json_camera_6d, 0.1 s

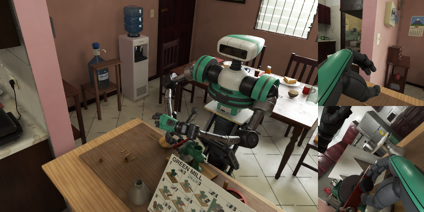R 119 208 1374, 59 40 -70, -80 15 -58, 39, tips 15 20 124, 24 74 126, 6 74 126, -10 40 66, -21 39 60. L 4 70 1236, -40 3 92, 83 43 35, 30, tips 15 -24 125, 23 -69 126, 6 -70 126, -10 -40 66, -21 -39 60. Base. Camera 1026, 4 -85 -52
{"right": {"position": [0.119, 0.208, 1.374], "rotation": [0.130, -0.903, -0.409, -0.800, 0.147, -0.581], "gripper": 0.039, "thumb": [0.015, 0.020, 0.124], "index": [0.024, 0.074, 0.126], "middle": [0.006, 0.074, 0.126], "ring": [-0.010, 0.040, 0.066], "little": [-0.021, 0.039, 0.060]}, "left": {"position": [0.004, 0.070, 1.236], "rotation": [0.387, -0.901, 0.197, 0.831, 0.434, 0.347], "gripper": 0.030, "thumb": [0.015, -0.024, 0.125], "index": [0.023, -0.069, 0.126], "middle": [0.006, -0.070, 0.126], "ring": [-0.010, -0.040, 0.066], "little": [-0.021, -0.039, 0.060]}, "base": [0.000, 0.000, 0.000]}

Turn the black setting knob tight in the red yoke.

{"right": {"position": [0.118, 0.207, 1.373], "rotation": [0.123, -0.903, -0.412, -0.803, 0.154, -0.576], "gripper": 0.034, "thumb": [0.015, 0.023, 0.124], "index": [0.024, 0.069, 0.126], "middle": [0.006, 0.070, 0.126], "ring": [-0.010, 0.040, 0.065], "little": [-0.021, 0.039, 0.059]}, "left": {"position": [0.004, 0.070, 1.236], "rotation": [0.388, -0.900, 0.198, 0.831, 0.434, 0.347], "gripper": 0.030, "thumb": [0.015, -0.024, 0.125], "index": [0.023, -0.069, 0.126], "middle": [0.006, -0.070, 0.126], "ring": [-0.010, -0.040, 0.066], "little": [-0.021, -0.039, 0.060]}, "base": [0.000, 0.000, 0.000]}
